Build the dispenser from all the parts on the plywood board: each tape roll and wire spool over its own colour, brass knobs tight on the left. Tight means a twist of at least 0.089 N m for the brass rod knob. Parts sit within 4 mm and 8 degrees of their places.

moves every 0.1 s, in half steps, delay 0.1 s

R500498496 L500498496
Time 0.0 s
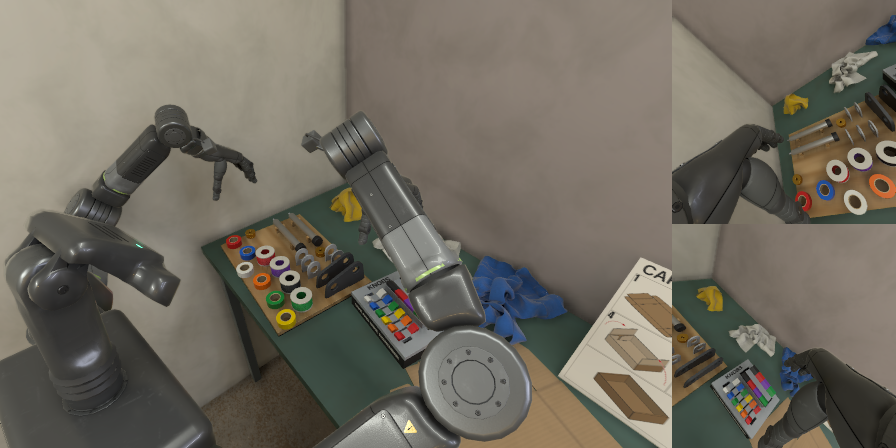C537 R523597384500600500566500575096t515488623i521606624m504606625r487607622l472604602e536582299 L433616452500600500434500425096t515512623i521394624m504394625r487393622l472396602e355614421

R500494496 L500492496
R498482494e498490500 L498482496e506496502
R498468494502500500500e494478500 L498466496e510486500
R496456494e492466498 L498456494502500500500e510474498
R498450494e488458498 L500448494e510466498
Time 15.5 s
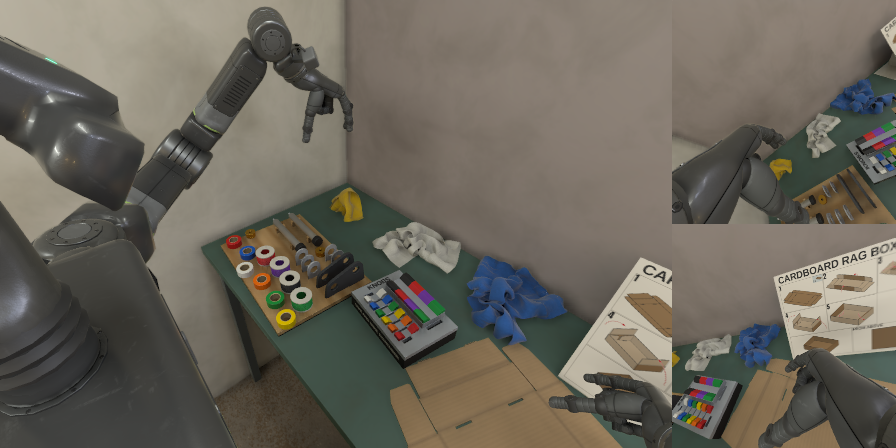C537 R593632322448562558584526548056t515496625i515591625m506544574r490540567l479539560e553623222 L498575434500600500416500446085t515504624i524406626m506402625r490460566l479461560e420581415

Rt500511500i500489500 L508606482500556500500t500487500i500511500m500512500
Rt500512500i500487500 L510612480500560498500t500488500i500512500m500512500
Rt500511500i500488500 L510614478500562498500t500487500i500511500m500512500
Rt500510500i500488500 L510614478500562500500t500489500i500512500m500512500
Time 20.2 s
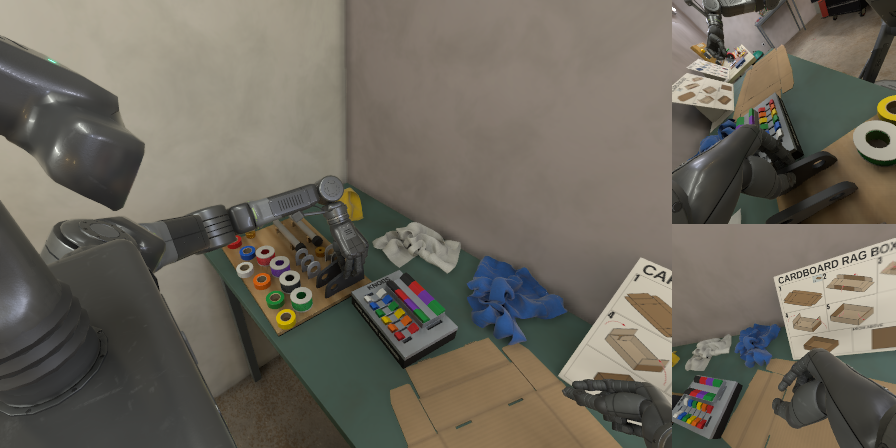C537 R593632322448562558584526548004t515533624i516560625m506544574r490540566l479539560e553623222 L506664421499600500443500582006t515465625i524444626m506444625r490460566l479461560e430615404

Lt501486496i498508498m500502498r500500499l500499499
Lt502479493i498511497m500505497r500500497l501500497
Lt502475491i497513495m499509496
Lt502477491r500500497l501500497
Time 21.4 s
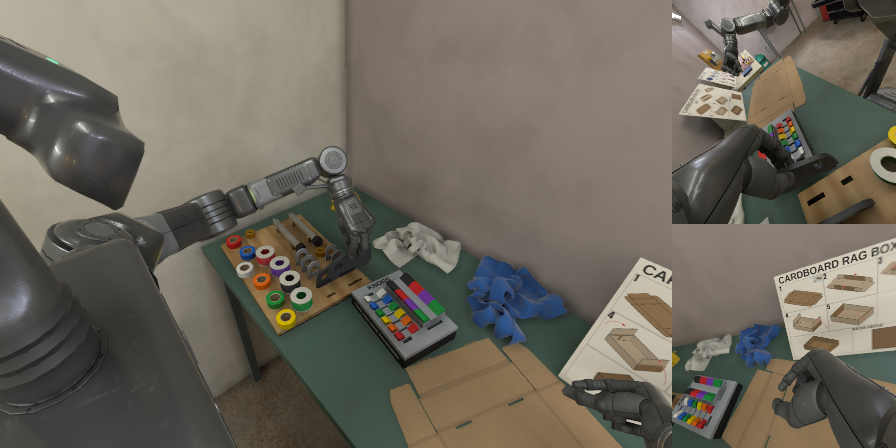C537 R593632322448562558584526548004t515533624i516560625m506544574r490540566l479539560e553623222 L513637415500600500444500583003t514463624i524446626m505444625r491459558l479461553e436605408

L602462398
L608482392500506500500e594494472
L608500392t504478491r500499499l500499499
L604514396500504498500
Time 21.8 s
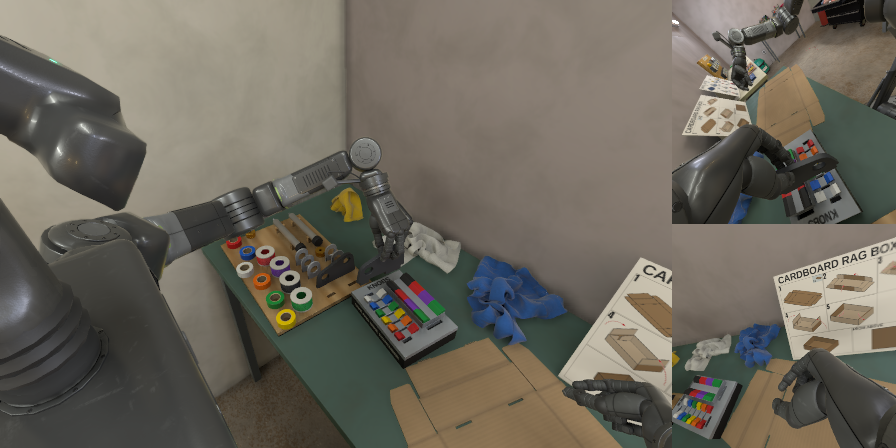C537 R593632322448562558584526548004t515533624i516560625m506544574r490540566l479539560e553623222 L533631395499600500448500585003t514463624i524446626m505444625r490459557l479460552e454604403

L588534410500504498500
L564556436500504498500
L538568460
R496496502498500500500 L520564478500502498500
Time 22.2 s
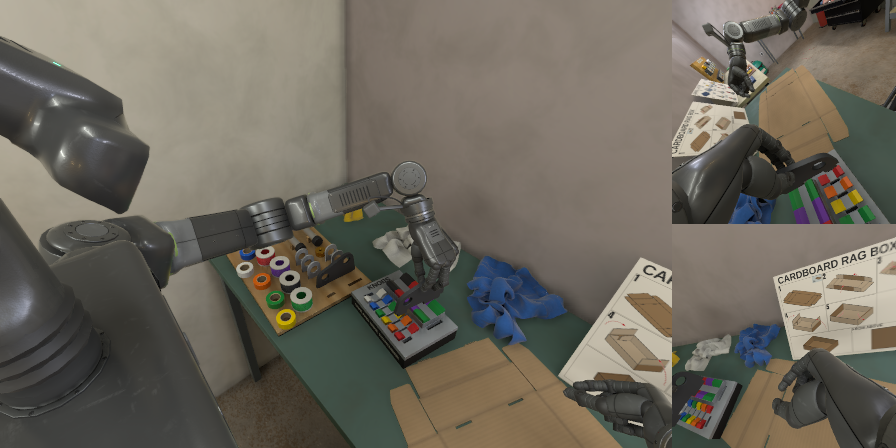C537 R594632321448562558584526548004t515533624i516560625m506544574r490540566l479539560e553623222 L550639379499600500450500586003t515463624i524446626m505444625r490458556l478459551e466608394

L510550490
R496496500500500500500 L504536498
L498528500
L496518500
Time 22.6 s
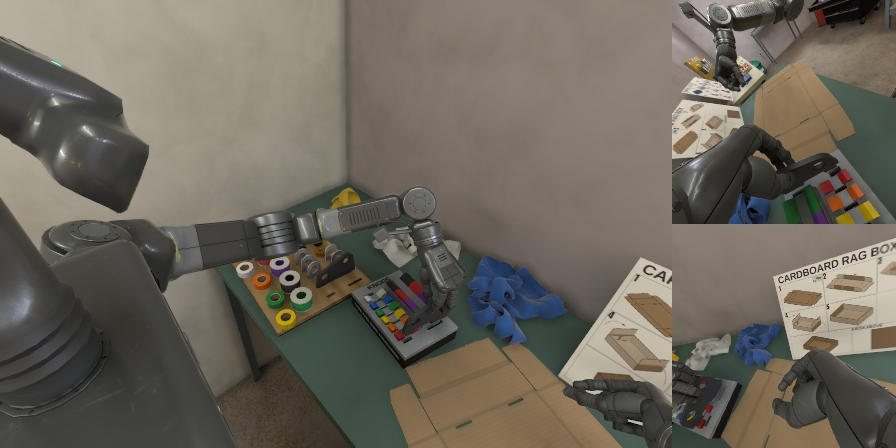C537 R593632322447562558584526548004t515533624i516560625m506544574r490540566l479539560e553623222 L552649377500600500450500587003t515463624i524446626m505444625r490458556l478459551e467611391

L496508500
L498502502
hold
hold
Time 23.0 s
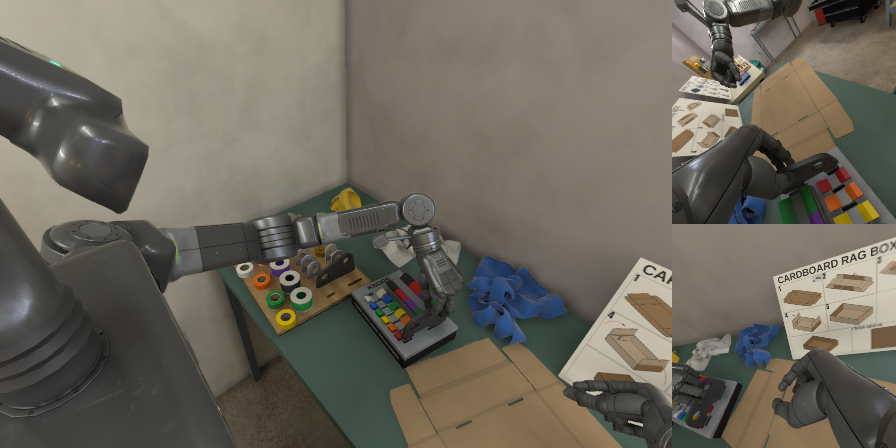C537 R593632322447562558584526548004t515533624i516560625m506544574r490540566l479539560e553623222 L552651377500600500450500587003t515463624i524446626m505444625r490458556l478459551e467611391

hold
Lt503478492i497515494r500499499l500499500
hold
L494496500
hold
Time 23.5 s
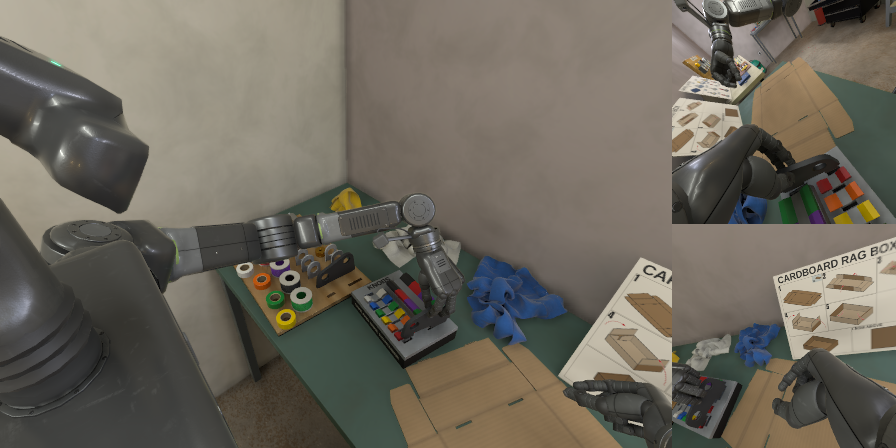C537 R593632322447562558584526548004t515533624i516560625m506544574r490540566l479539560e553623222 L552651377500600500450500587003t514464625i525447626m505444625r490457556l478458551e467611391

hold
hold
L496500502500496500500t505477491
L496500504500490500500
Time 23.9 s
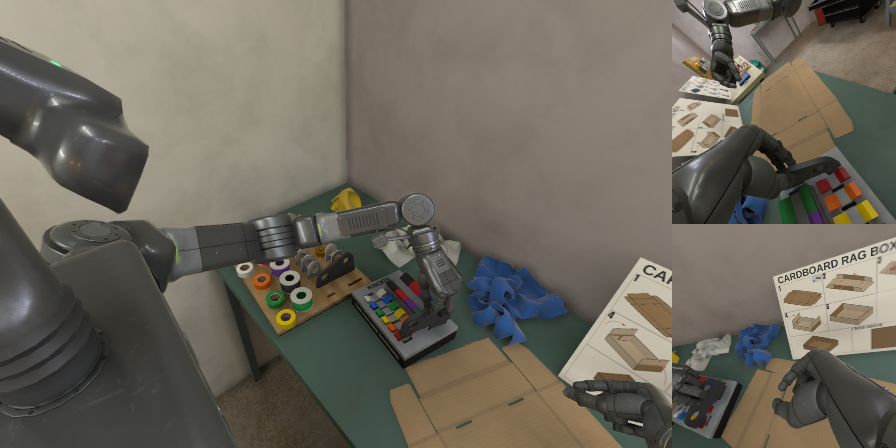C537 R593632322447562558584526548004t515533624i516560625m506544574r490540566l479539560e553623222 L552651377500600500450500586003t514464625i525448626m505444625r490457556l478458551e467612391

L494502506498488498500
L494502506498486498500
L494502506498486498500
L494502506500488498500
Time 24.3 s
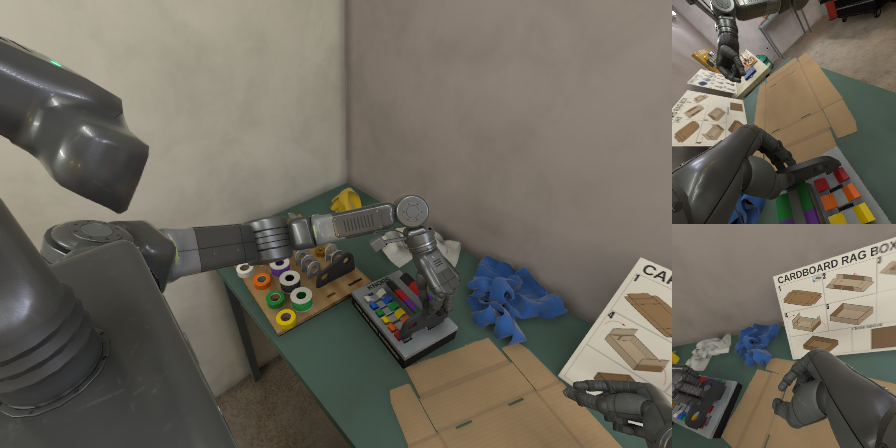C537 R593632322447562558584526548004t515533624i516560625m506544574r490540566l479539560e553623222 L551652378501600499442501581003t514464625i525448626m505444625r490457556l478458551e464614392

L494506504500492498500
L496510502
L498510500
L498510500
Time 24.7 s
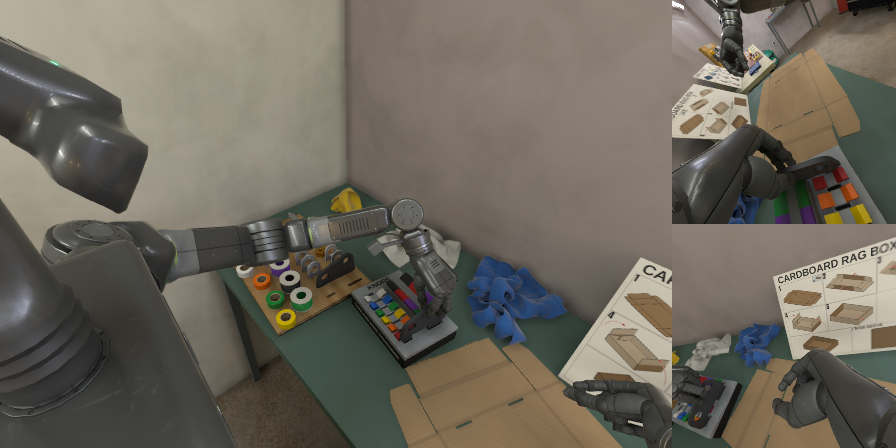C537 R593632322447562558584526548004t515533624i516560625m506544574r490540566l479539560e553623222 L551654379502600499439502579003t514464625i525448626m505444625r490457556l478458551e462615392

L498506498
Lt506477491i495514493
hold
hold
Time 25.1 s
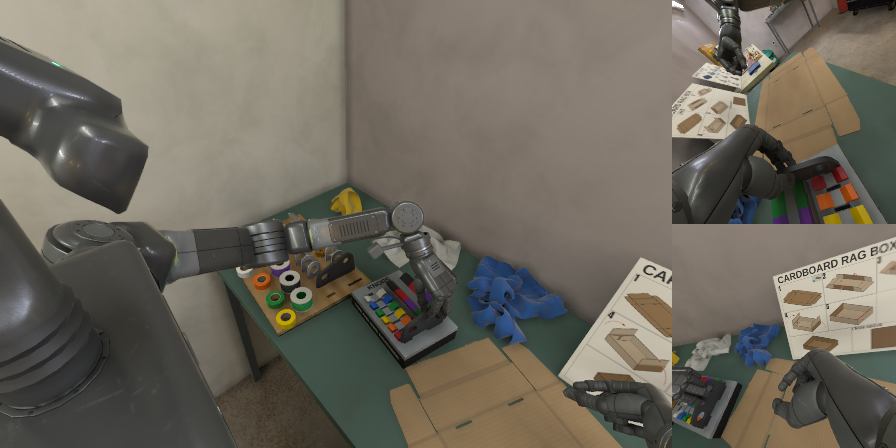C537 R593632322447562558584526548004t515533624i516560625m506544574r490540566l479539560e553623222 L551655379502600499439502579003t514464625i525448625m505444625r490457556l478458551e462616392

L496500500t504483494i496511496m500506497
L496502500t501494498i499504499m500502499
L496504502t500501500i501500500m500499500
L498502502t500501500i501499500m500499500
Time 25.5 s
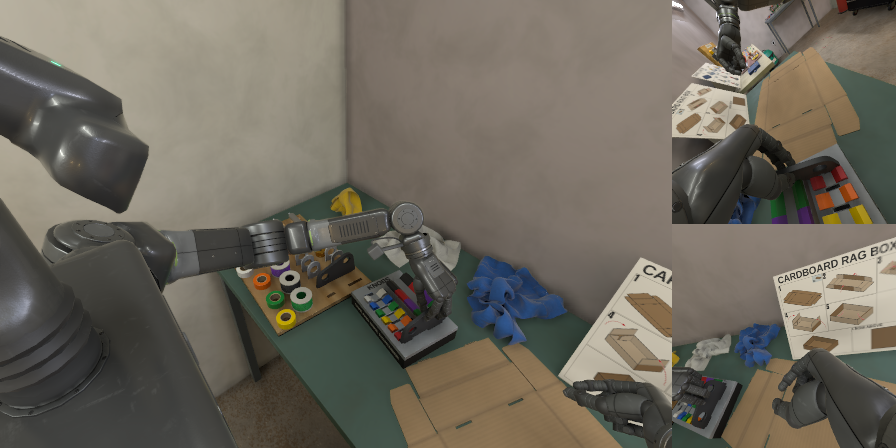C537 R593632322447562558584526548004t515533624i516560625m506544574r490540566l479539560e553623222 L551656379502600499439502579005t514465625i525447626m506444625r490457556l478458551e462616392

L498500500t500501500i500498500m500498500
Lt500502500i500498500m500498500
L496496500t501505500i500493500m500495500r500501501l500501501
L496492500t501505499i499491499m500493500r500501502l500500503
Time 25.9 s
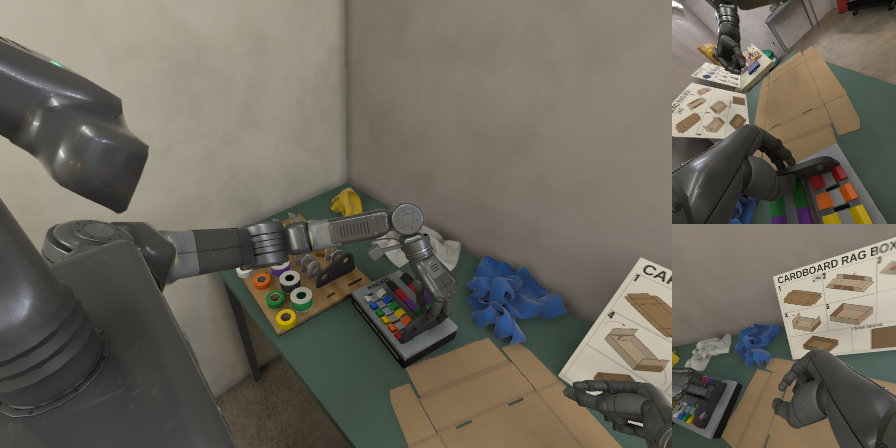C537 R593632322447562558584526548004t515533624i516560625m506544574r490540566l479539560e553623222 L551656379502600499439502579011t514468625i525443626m506441625r490457556l478458551e462616392

L496472500t501503499m500496500r500501505l500501504
L496448502m501498500r500501504l501503504
L488416508r500501506l501502505e498464524
L474398518r500501505
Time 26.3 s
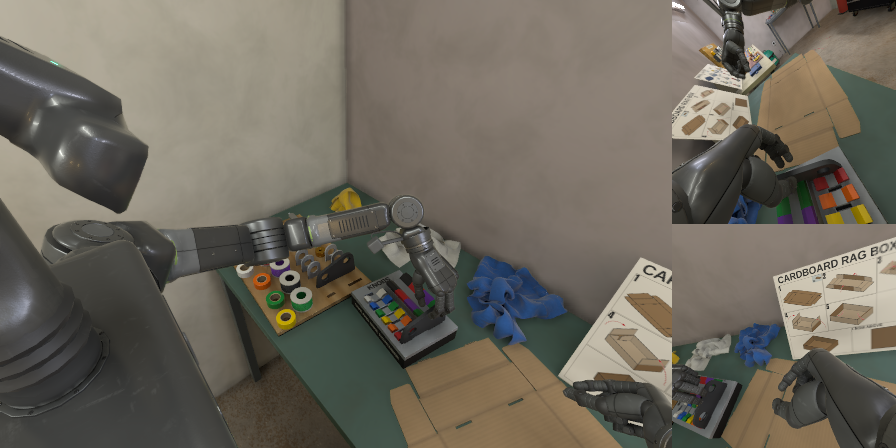C537 R593632322447562558584526548004t515533624i516560625m506544574r490540566l479539560e553623222 L550647379502600499439502579020t515471624i524436625m506436625r490459561l478461556e462613394

L444416536r500501505
L420450550r500500502l500500502
L420488550r500500501
L440508538i499500500
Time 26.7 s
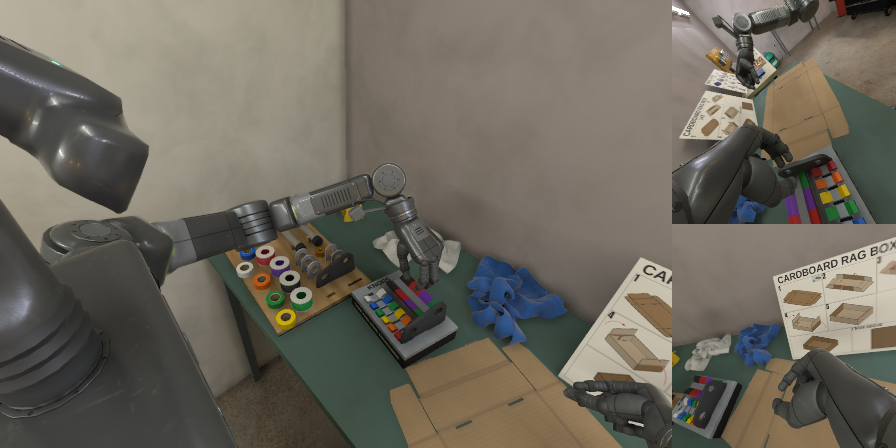C537 R593632322447562558584526548004t515533624i516560625m506544574r490540566l479539560e553623222 L538636387502600499439502579020t515471624i524436625m507436625r490460566l478461560e452609401

L468512520
hold
hold
hold
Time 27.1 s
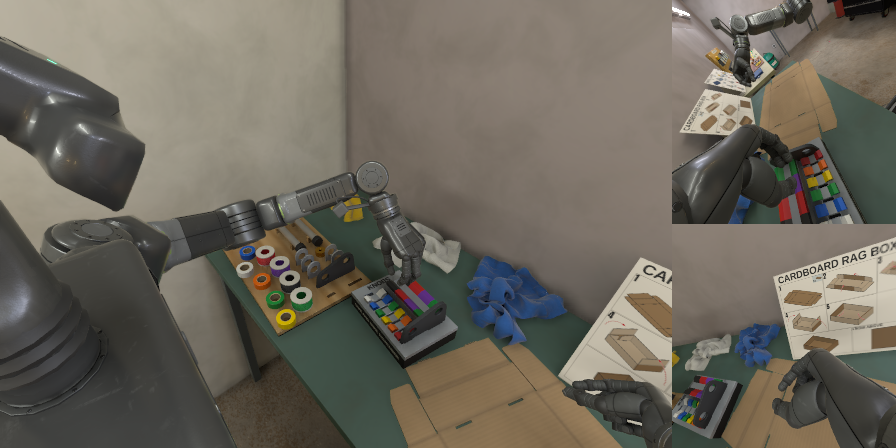C537 R593632322447562558584526548004t515533624i516560625m506544574r490540566l479539560e553623222 L534638390502600499439502579020t515471624i523436625m507436625r490460566l478461560e448610402

hold
Lt500501501i500498501
Lt500509502i500488503m499508494
R498498500 Lt500524502i497473502m499519477
Lt500534499i494466498m499518462
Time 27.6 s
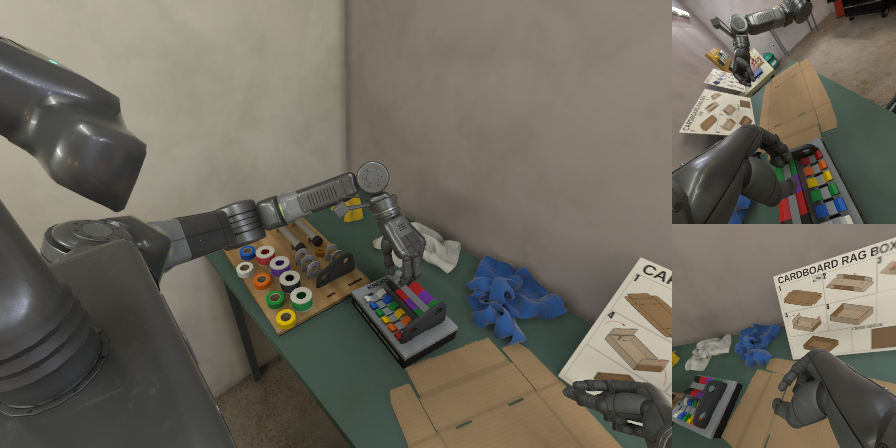C537 R593632322447562558584526548004t515533624i516560625m506544574r490540566l479539560e553623222 L534638390502600499439502579026t515476626i523428627m506441621r490460566l478461560e448610402

Lt500532497i493472496m501509461
Li494484496m501503476
Li497494498
Lm500501494
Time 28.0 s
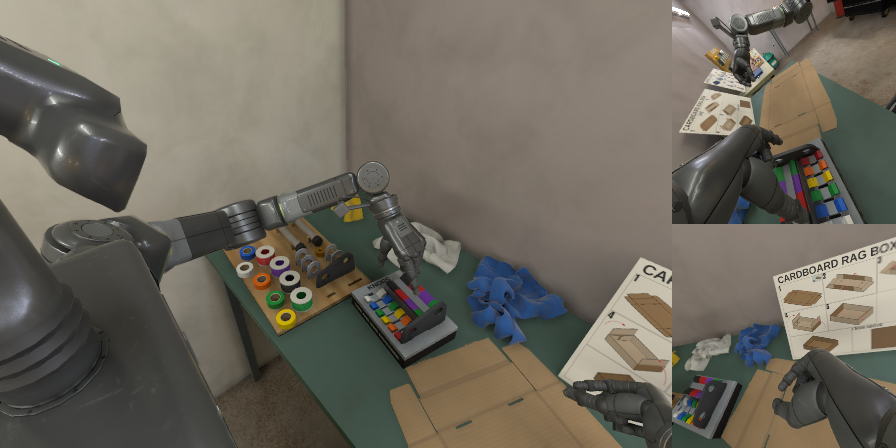C537 R593632322447562558584526548004t515533624i516560625m506544574r490540566l479539560e553623222 L534638390502600499439502579070t515511623i516395624m506456579r490460566l478461560e448610402

hold
hold
hold
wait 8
Le504506496
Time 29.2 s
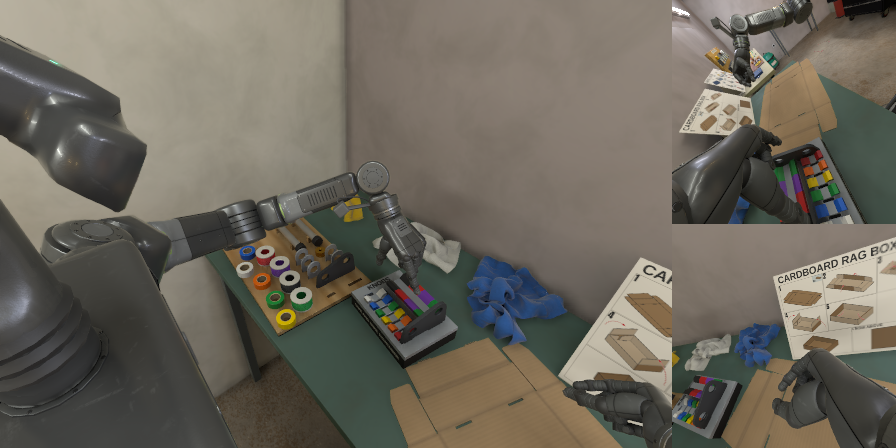C537 R593632322447562558584526548004t515533624i516560625m506544574r490540566l479539560e553623222 L534638390502600499439502579071t515512623i515397624m506457574r490460566l478461560e448610402

Le510520486
Le516530476
Le520534470
Le520530472
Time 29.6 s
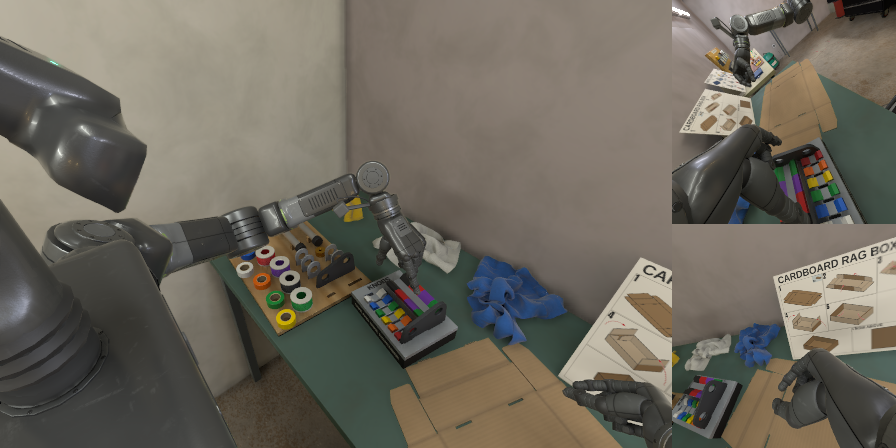C537 R593632322447562558584526548004t515533624i516560625m506544574r490540566l479539560e553623222 L534638390502600499439502579071t515512623i515397624m506457574r490460566l478461560e450615398

hold
hold
hold
hold
hold
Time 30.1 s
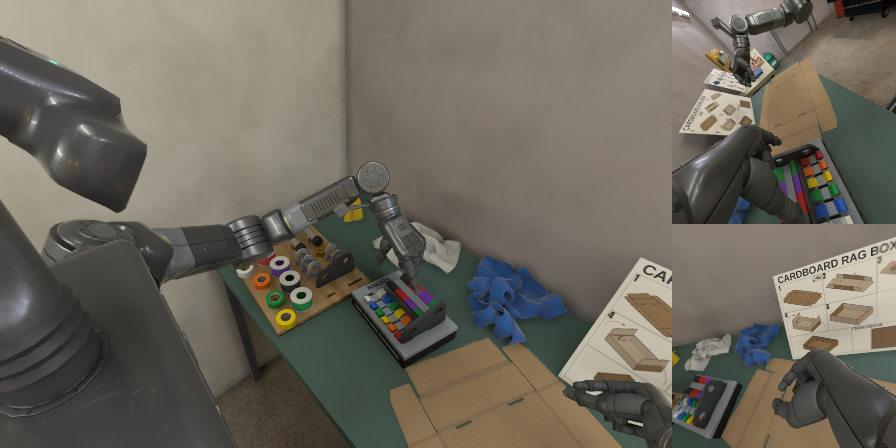C537 R593632322447562558584526548004t515533624i516560625m506544574r490540566l479539560e553623222 L534638390502600499439502579071t515512623i515397624m506457574r490460566l478461560e452618396

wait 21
L474504514504494498500t500490501i500506501
L448512532508488498500t500485501i500511501
L414520552512480496500t500485501i500511500
L394524566516476494500t500488500
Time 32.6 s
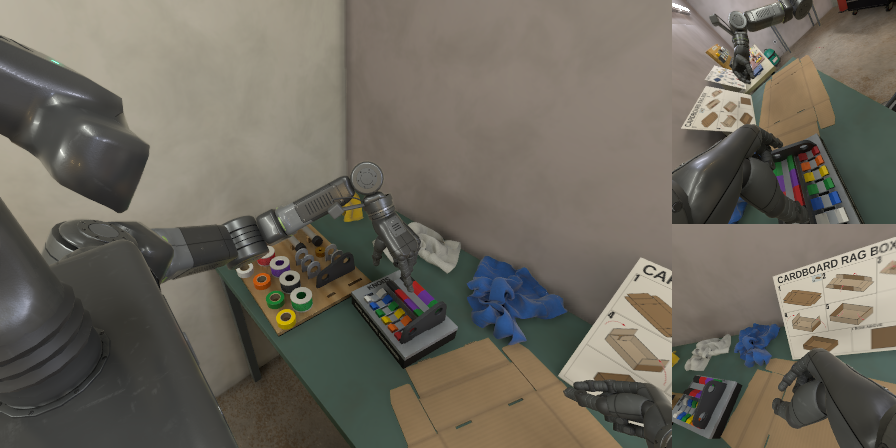C537 R594632322447562558584526548004t515533624i516560625m506544574r490540566l479539560e553623222 L529640394503600503435500576054t515500624i515406627m506457574r490460566l478461560e442620398

L380528574518472492500t500494500i500507499
L374530578520472492500t500494500i500505500
L374530576520470492500i500506500e352498492
L376528576520470492500t500495500i500504500l501500499e354488484
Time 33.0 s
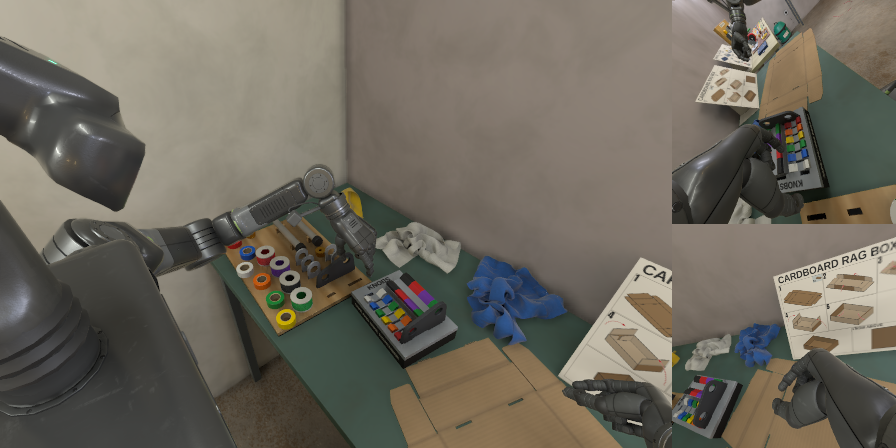C537 R593632322447562558584526548004t515533624i516560625m506544574r490540566l479539560e553623222 L505645409506598516422495562041t515491624i515414625m506457574r490460566l478461560e412621399

L378530576520470492500t500499500i500502500l501500500e360476476
L378530578520472494500t500495500i500506500l500500499e366466470
L376530578520472494500t500501500i499500500l500500501e376462462
L378530576520470494500i500499500l500500501e390470452
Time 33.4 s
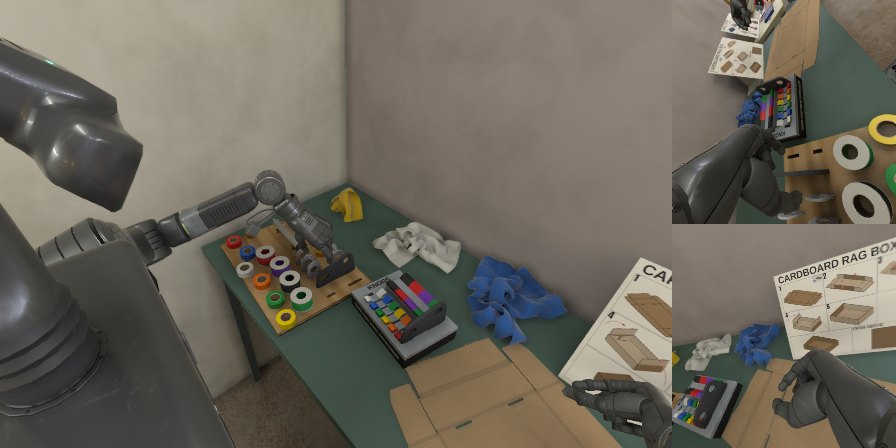C537 R593632322447562558584526548004t515533624i516560625m506544574r490540566l479539560e553623222 L482651425507595530411492545034t515487624i515419625m506457574r490460566l479461559e386616394

L378532576522470494500l501500500e404484442
L378532576522470494500e424504432
L376534578520470494500
L376534578520470494500
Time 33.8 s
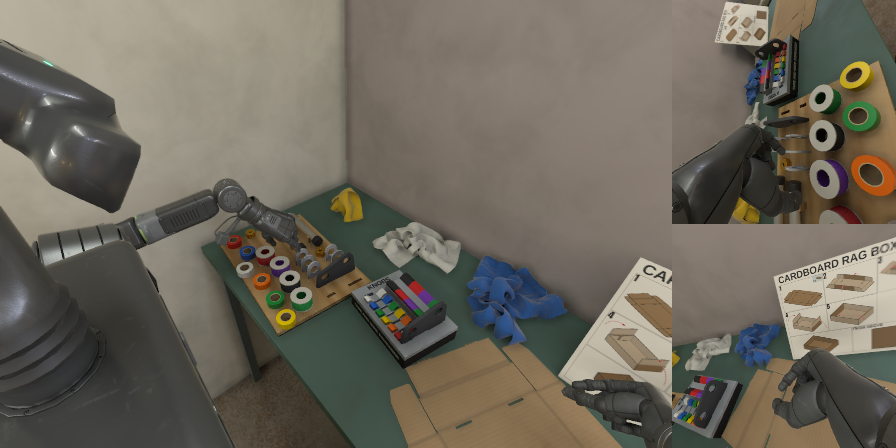C537 R593632322447562558584526548004t515533624i516560625m506544574r490540566l479539560e553623222 L458657441505589545403493525037t515489624i515417625m506457574r490460566l479461560e370615381

L378536578520470494500
L376536578520468492500
L380534574520470492500
L388532570518472494500
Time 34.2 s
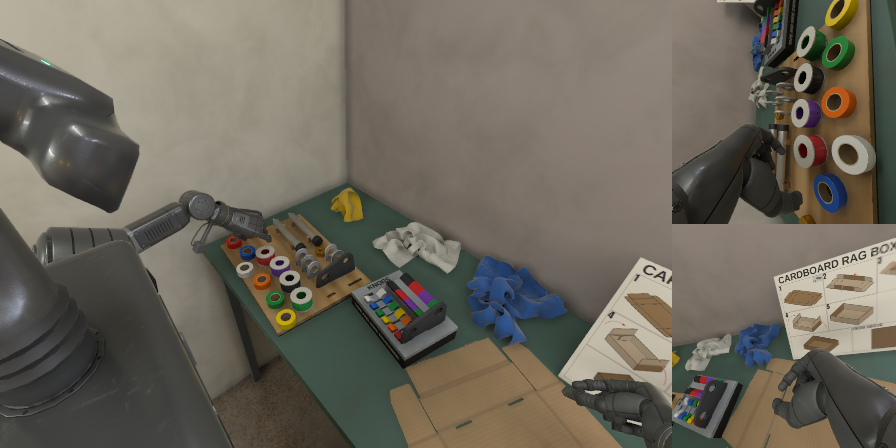C537 R593632322448562558584526548004t515533624i516560625m506544574r490540566l479539560e553623222 L434663457499583556400496504038t515489624i515417625m506457574r490460566l479461560e365621370

L412526556514476496500
L440518538510484498500
L466512522506490498500
L482506512504494500500
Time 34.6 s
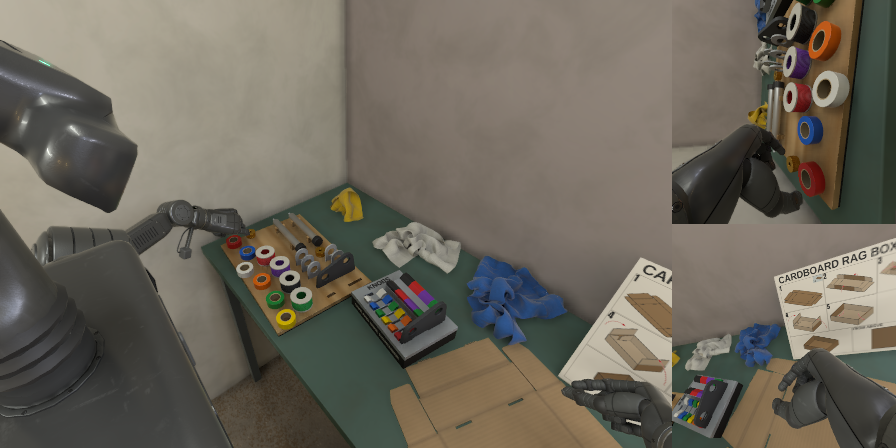C537 R593632322448562558584526548004t515533624i516560625m506544574r490540566l479539560e553623222 L417667467493577563401499490038t515489624i515417625m506457574r490460566l479461560e366623367

hold
hold
hold
hold
